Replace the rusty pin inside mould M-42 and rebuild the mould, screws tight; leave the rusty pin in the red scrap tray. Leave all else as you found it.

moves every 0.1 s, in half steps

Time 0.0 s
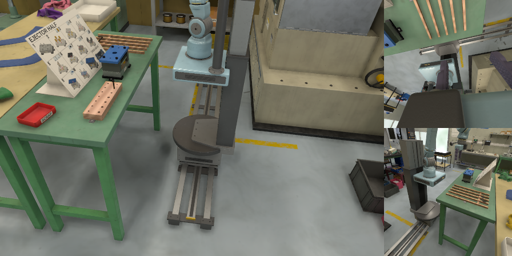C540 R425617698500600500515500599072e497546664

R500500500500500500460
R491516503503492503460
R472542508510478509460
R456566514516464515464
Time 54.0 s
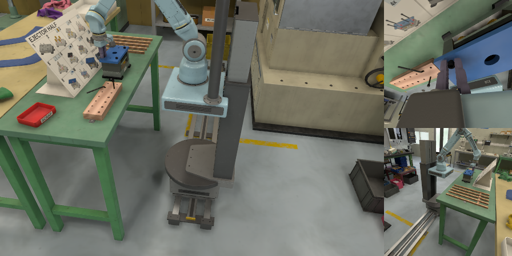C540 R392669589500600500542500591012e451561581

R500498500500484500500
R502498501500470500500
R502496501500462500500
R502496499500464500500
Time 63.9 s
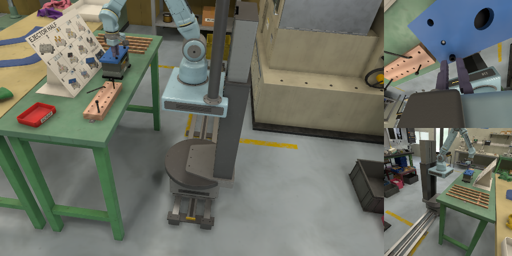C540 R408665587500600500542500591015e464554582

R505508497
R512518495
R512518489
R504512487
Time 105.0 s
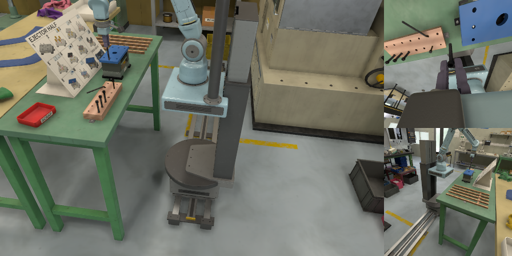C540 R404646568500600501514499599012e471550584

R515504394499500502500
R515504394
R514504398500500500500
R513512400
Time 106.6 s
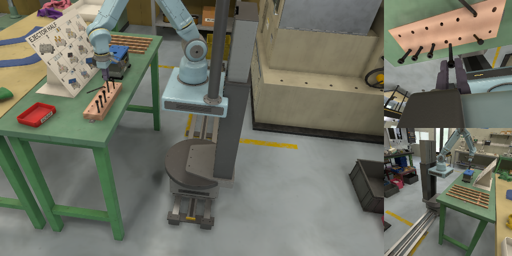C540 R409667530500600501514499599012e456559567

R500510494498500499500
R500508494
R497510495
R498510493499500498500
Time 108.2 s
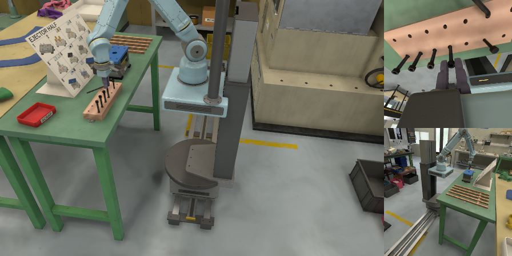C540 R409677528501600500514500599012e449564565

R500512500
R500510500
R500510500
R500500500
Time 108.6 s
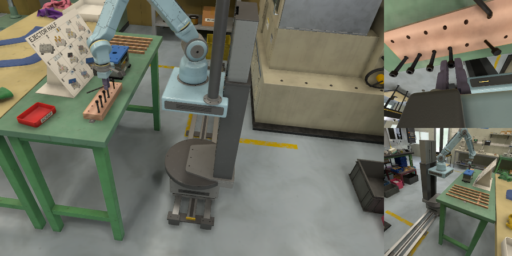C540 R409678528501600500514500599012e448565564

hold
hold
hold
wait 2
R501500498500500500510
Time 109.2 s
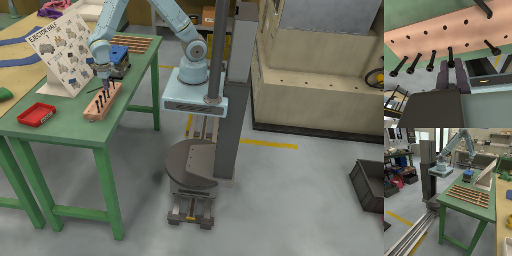C540 R409678528501600500514500599012e448565564

R499500498500500500503
R499500498
hold
hold
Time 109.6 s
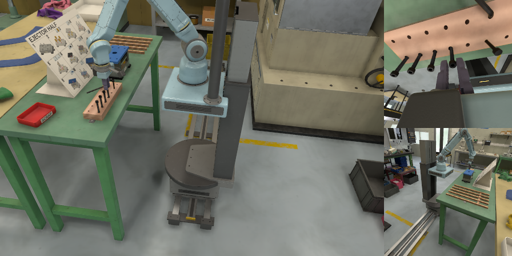C540 R409678528501600500514500599015e448565564

hold
hold
hold
R500468500
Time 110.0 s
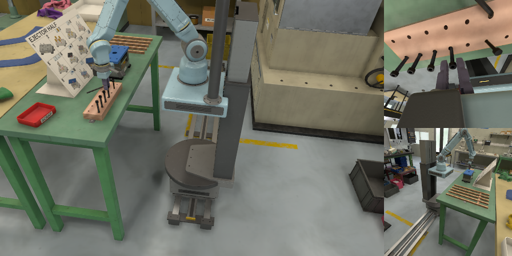C540 R409677528501600500514500599015e448565564

R501436504500502500500
R500430521500510500500
R498444541500520500535
R495466565500538500500
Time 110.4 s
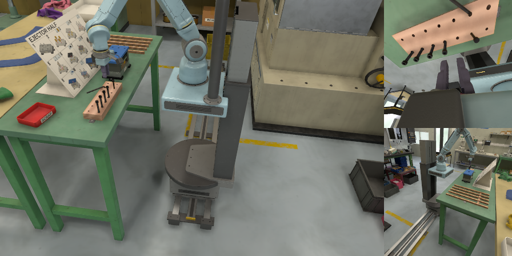C540 R409664534501600499526501597020e457558569

R495488586500552500500
R493502600501560498500
R494502603501560498500
R494502605500560500500
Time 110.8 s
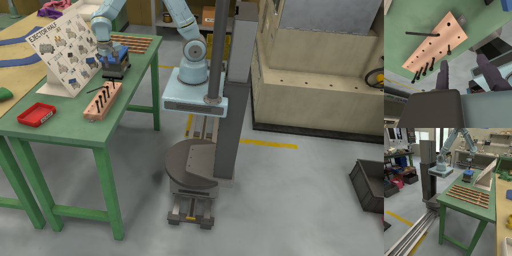C540 R407663556501600499565500576050e462555575

R495502607502562501500
R494500605502560501500
R494500603500560500500
R494502605500560500500
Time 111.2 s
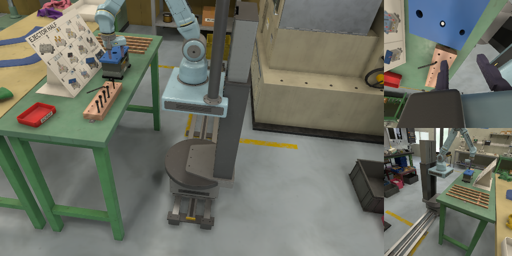C540 R406663579500600499592500538050e463554582

R494502605500560500500
R494502603502560499500
R494502596502556499500
R495502574500542500500
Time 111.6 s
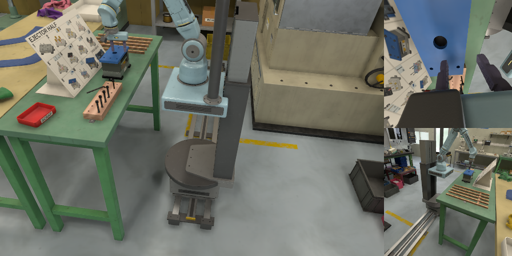C540 R405664601501600500600499496050e462555588

R497500551500530500500
R498500527500516500500e498502514
Re502500509
hold
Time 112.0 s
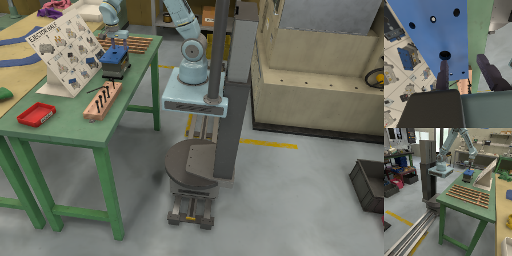C540 R405664606501600499599499486050e461556591

hold
hold
hold
R501518502502500501500
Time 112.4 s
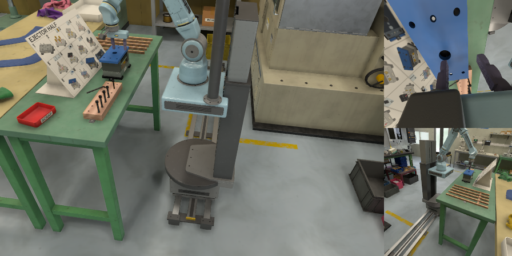C540 R405664606500600500599499486050e461556591

R501534504
R501536502
R502530501
R500524500
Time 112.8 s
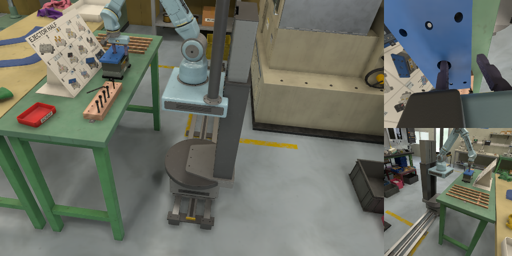C540 R405672606500600500599500486050e457558591

R500520500499500502460
R504512499500500500460
R506504500500500500460
R502500499500500500461
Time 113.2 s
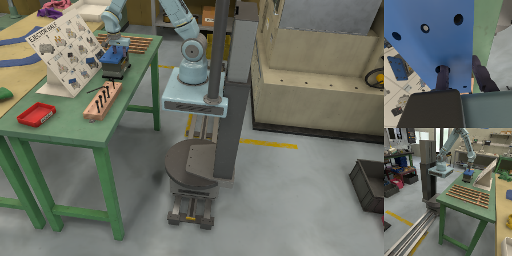C540 R406674606500600500599500486039e455559592

R502502499500500500500
hold
hold
R499498502501504498500
R499494502499504496500
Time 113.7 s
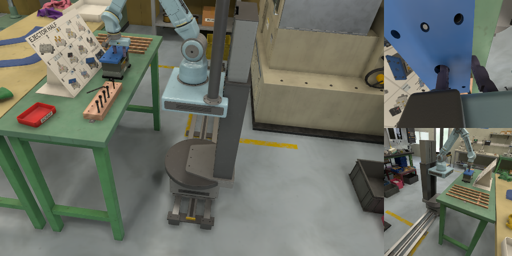C540 R406674606500600500599500488037e456559592

R499492502500504494500
R499488502499504489500
R499486502498504485500
R499486502498504485500
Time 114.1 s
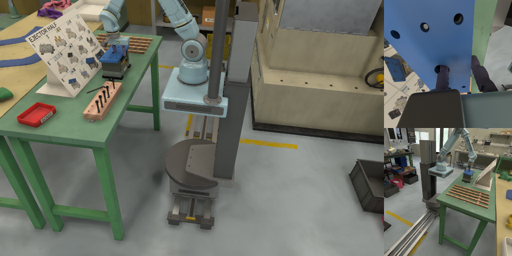C540 R406673606506600499599494488037e455560592

R499486502498504485500
R499486502498504485500
R499486502498504485500
R499486502500504487500
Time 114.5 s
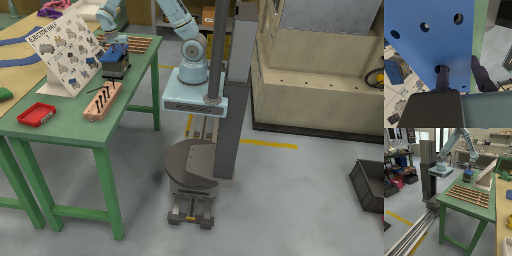C540 R406672606515599498598485487037e453561592

R499486502499502489500
R499484502
R500478500501500502500
R499470498502500509500
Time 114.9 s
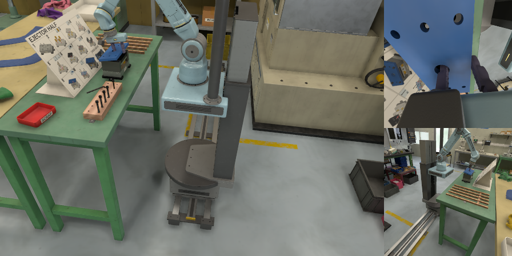C540 R406670606518598498597482486037e452561592

R498464499504500516500
R500454500504500522500
R500458500502500521500
R502468501503500520500
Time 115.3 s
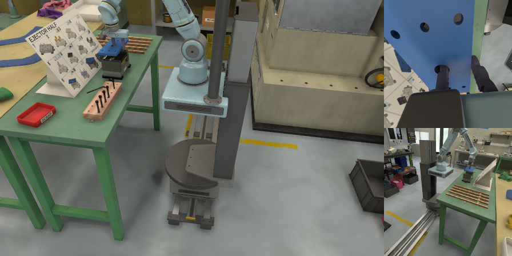C540 R406663606504600500599496486037e460556590

hold
R501488498501500504500
hold
R500488500
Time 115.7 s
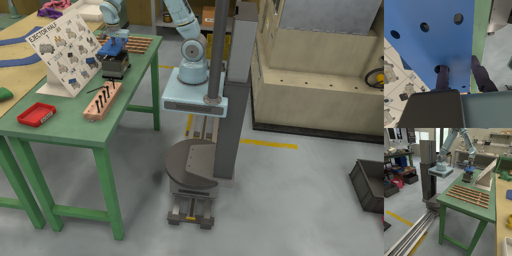C540 R406663606501600500599499486037e463555590

R503488505
R506490529
R511490560499500502500
R516490586
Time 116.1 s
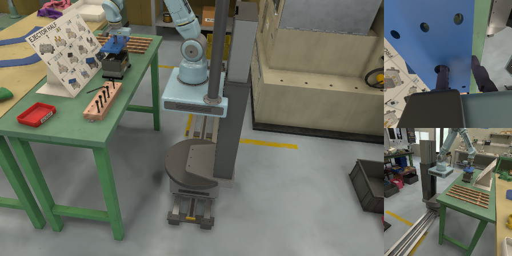C540 R407663615500600500599500487037e463555592

R518488599
R518488601
R519490604e501512552
R519490604e503512553
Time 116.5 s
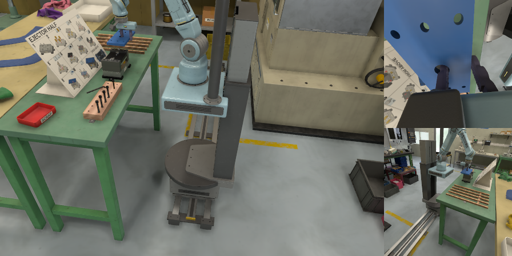C540 R411663637501600500599499486037e463557603

R519488604e501514552
R519488604e502516551
R520488602e500520550
R520488602e501522552
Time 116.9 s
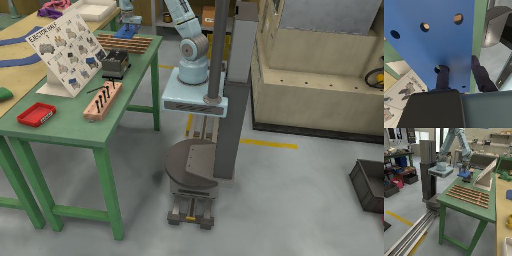C540 R416662660501600500599499487037e463561614

R518492601
R517508597
R515530588
R512558564
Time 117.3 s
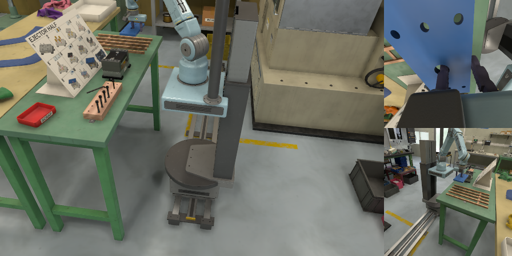C540 R419669681500600500599500486037e461568627

R508578544
R504582528
R504572522
R503548511501498502500
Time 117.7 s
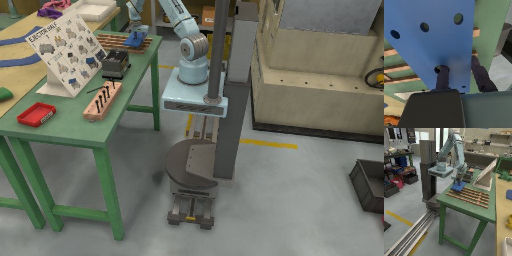C540 R421687688500600500599500486037e456579638

R501524504
R500510500
R500508500
R500508500
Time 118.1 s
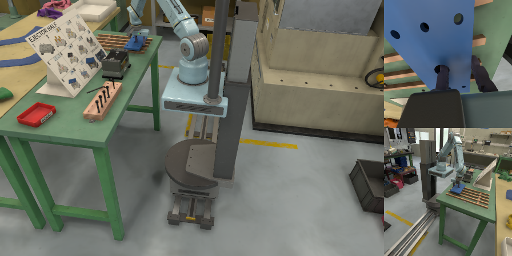C540 R421693688500600500599500487037e455583641

R500506500
R500504500
R501504498
R501500498
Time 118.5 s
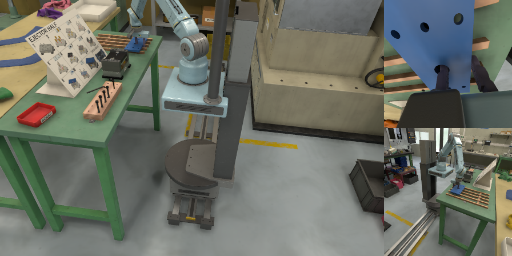C540 R421695688500600500599500487037e454585642

hold
hold
R501498498
R498506499500500500510
R496502501500500500509
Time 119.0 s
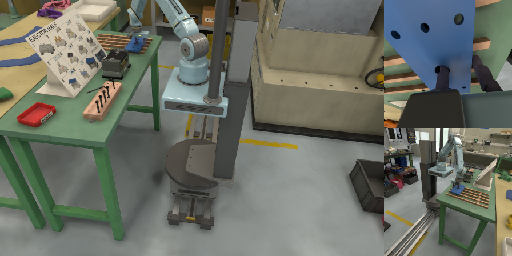C540 R420695688500600500599500487046e454585642

R496498501
R498496499
hold
hold
R500500500
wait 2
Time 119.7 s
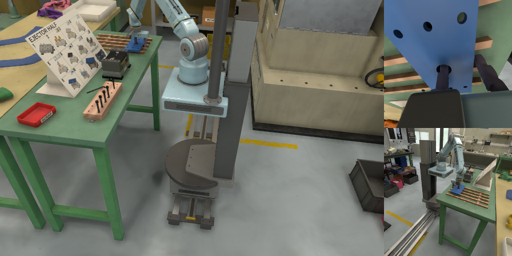C540 R420695688500600500599500487047e453585642

R500466500
R500430500
R501408496e529450471
R498402491e531448465
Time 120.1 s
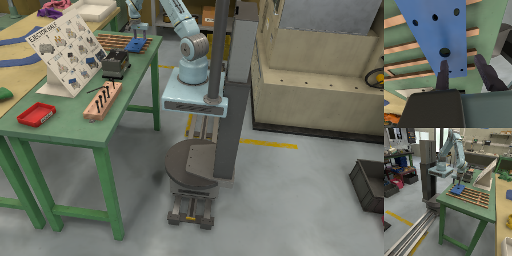C540 R420680688500600500599500487047e457578637

R495410475e525450457
R491426460500498500486
R492450456500486500500
R493474460500472500500
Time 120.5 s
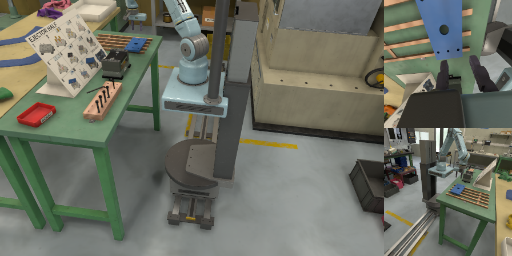C540 R418665680500600501600500495033e462568628

R491486460500464500500
R489492453500462500500
R488494442500462500500
R486498433498462499500
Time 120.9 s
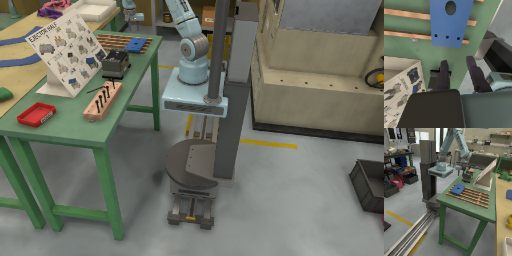C540 R416664668499600500597500523033e464564624

R486498429501462498500
R486500427501462498500
R486500427500464500500
R488500430500464500500
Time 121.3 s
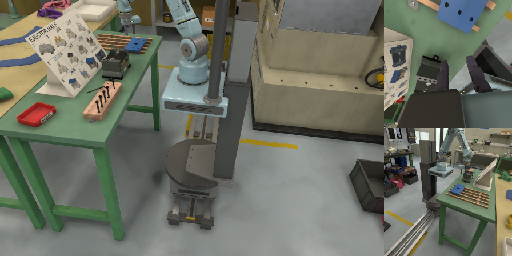C540 R413664652500600500587500549033e465561617

R486498429500462500500
R486498429500462500500
R486500427498462499500
R486500427500462500500
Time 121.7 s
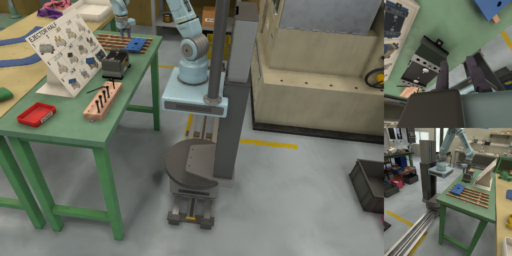C540 R410663636500600500569500572033e465558611

R486500429500464500500
R486498427500464500500
R486498429500462500500
R484500426500462500500
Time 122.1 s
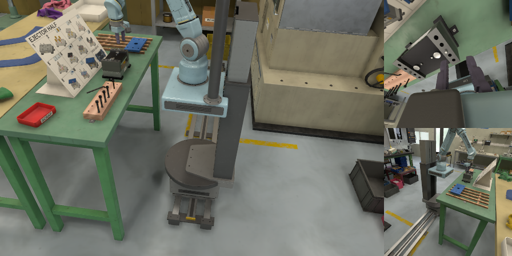C540 R406663621500600501545500589033e465557605

R486500429500462500500
R487500431498464499500e497500489
R488500442498464499500e496500493
R490504455500468500500e493502494
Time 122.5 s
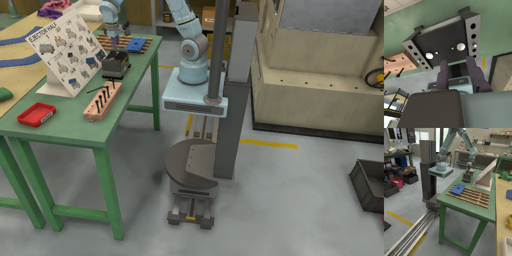C540 R404663607500600500519500598033e464556602

R494518465500480500500
R495530474
R496522486
R499506496
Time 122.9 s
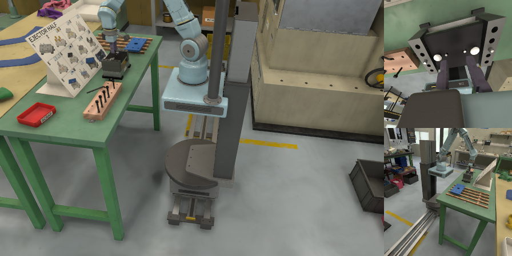C540 R403668602500600500514500599033e460558601

hold
hold
R500512500
R500526500
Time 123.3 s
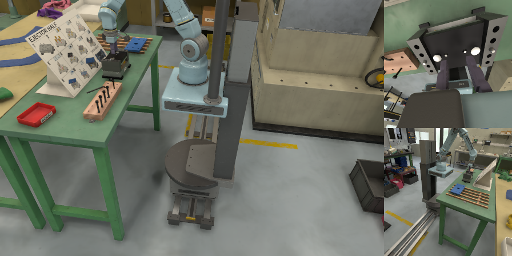C540 R403669602500600500514500599033e460558602

R500528500
R500522500
R501514498
R501510498500500500512
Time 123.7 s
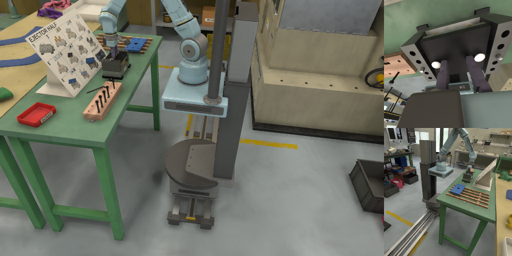C540 R403674602500600500514500599033e457560602

R499504496
R498500493500500500515
hold
R500500500
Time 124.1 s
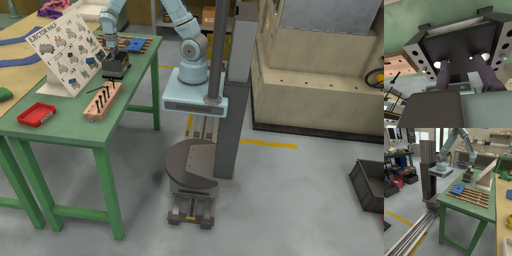C540 R403674601500600500514500599045e456561602

R500500500
hold
hold
R500498500
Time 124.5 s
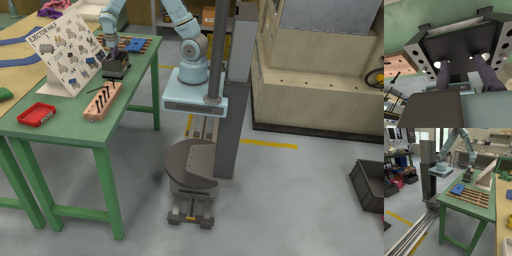C540 R403674600500600500514500599045e456561602

R500496500
R499496502500500500490
R501496504
R500498506
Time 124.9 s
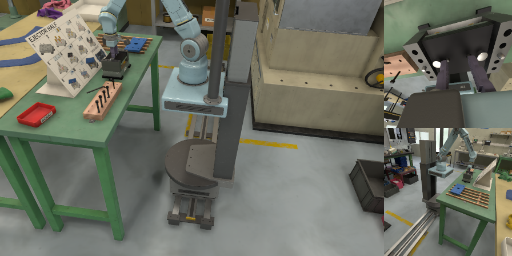C540 R403673601500600500514500599035e457560602

R501502504
hold
R501504502
R500508500
